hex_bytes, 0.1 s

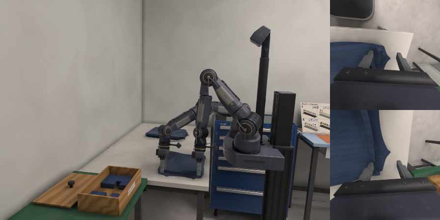R 0 576 1350, -3 98 -17, -18 -18 -97, 64. L 205 576 1315, -3 98 -18, -19 -18 -97, 64. Base. Camera 614, 0 17 99, 100 -2 0

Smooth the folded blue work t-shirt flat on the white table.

8028218077C77FD8006AE7F58288147DD7EB7FB6AB800800800
